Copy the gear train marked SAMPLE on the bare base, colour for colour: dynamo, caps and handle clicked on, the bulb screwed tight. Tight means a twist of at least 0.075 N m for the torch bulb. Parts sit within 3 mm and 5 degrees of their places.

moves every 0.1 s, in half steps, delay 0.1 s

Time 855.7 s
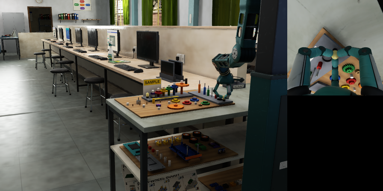C515 R617612668499600500410500456013t500485635i513507635m486508635e614537597

R500498500500616500500t500506496i492496495m509495494
R501498502500616500500i492495494
R501498502498616501500
R501498502498616501500t500504497i494496496m507496495
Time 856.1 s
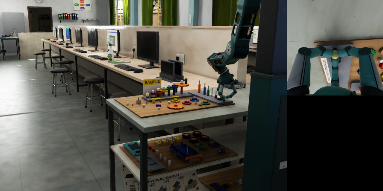C515 R617612668500600501407499536013t500485635i513507635m487508635e612533612

R501498502498614501500t500501499i498499498m503498498
R501498502498608501500t500499500i501500500m499500500
R501498502498570501500t500499500m499501500
R500498500500520500500t500498500i501501500m498501500
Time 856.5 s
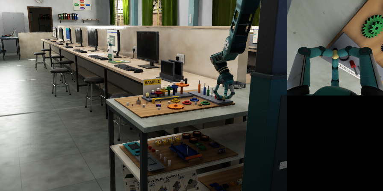C515 R617612668500600500452500588016t500484635i514508635m486508636e613529623

R500500500500458500500t500498500i501501500m498501500
R498500501500412500500
R500500500500390500500i501500499
R499500498500386500500
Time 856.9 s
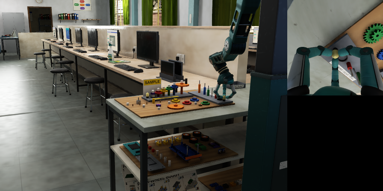C515 R617612668500600500416500555019t500482635i515509635m484509636e612531617

R499502498500384500500t500499500i501500500
R500500500500384500500
R502500499500384500500i501501501m499500500
R499500498503384501500t500502501i499499501m502499500
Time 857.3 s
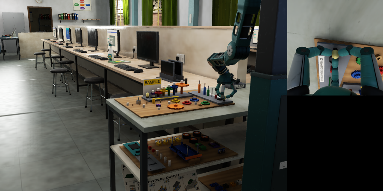C515 R617612668500600499403500476020t500481635i516509635m484509636e613536602

R499502498503384501500t500504501i497498501m504498501
R500500500503392501500t500504501
R501498502503432501500t500504500i496498500m504498500
R500500500503480501500t500502498i497498498m503498497
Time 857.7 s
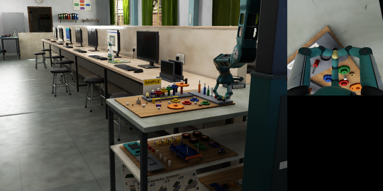C515 R617611668501600500441500419015t500485637i514508637m486508638e616538591

R499502498501540502500t500504496i493496494m508496493
R499502498499588503500t500505495i491495493m510495492
R500500500500612500500t500505496i494496495m508496494
R500500500500616500500i493496495m508495494
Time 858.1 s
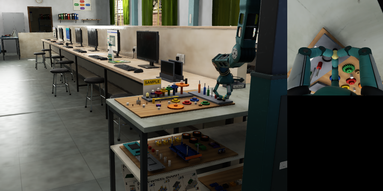C515 R617612668500600500410500456013t500485635i513507635m487508636e614537598

R500498500500616500500t500505496i492495494m509495493
R500498500500616500500t500506496m510494493
R500498500497616499500
R501498502498616501500t500504498i493496496m508496495
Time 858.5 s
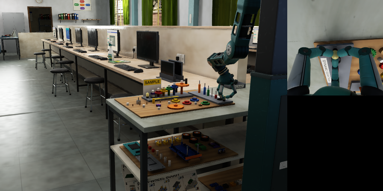C515 R617612668500600501407500536013t500486635i513507635m487508636e612533612

R501498502498614501500t500501499i498499498m503498498
R501498502500608500500t500499500i501500500m499500500
R500498500499570498500t500499500m499501500
Rt500498500i501501500m498501500
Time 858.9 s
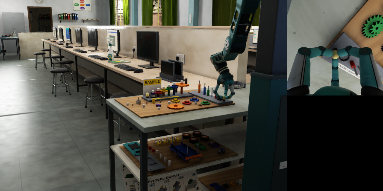C515 R617612668501600500452500588016t500484636i514508636m486508636e613529623

Rt500498500i501501500m498501500
R500500500501500502500
hold
hold
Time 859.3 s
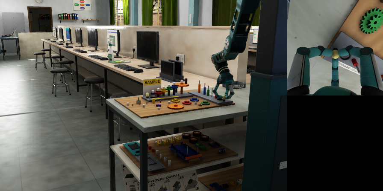C515 R617612668500600500454500589019t500482636i515509636m484509636e614529623

R499500503500454500500t500499500
R499500503500408500500i501501500
R499500498500386500500
R501500497500384500500
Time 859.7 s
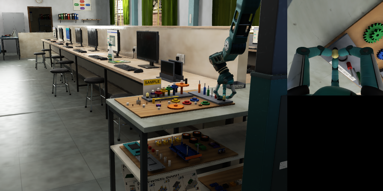C515 R617612668500600500416500555020t500482635i516509636m484509636e612531616

R501500497500384500500m499500500
R500500500502384499500t500499501
R499502498502386499500i501500501
R499500498502386499500t500502501i498499501m502499500
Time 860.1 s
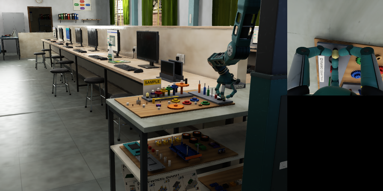C515 R617612668500600499403500476022t500481636i517510636m483510636e613536602

R499500498500386500500t500505500i496498500m504498500
R500500500503392501500t500505500
R503500501503430501500t500505500i495497500m504498500
R500500500503480501500t500500499i499500500m501500500
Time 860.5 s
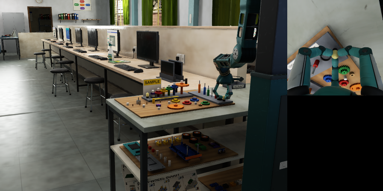C515 R617612668501600500442500419015t500485637i514508637m486508637e616538591

R499502498501542502500t500504496i494496495m507496494
R497502499501588502500t500507494i489494491m512493491
R498502501500610500500t500510493i488493490m514492489
R500500500500616500500t500510493i487493490m514492489
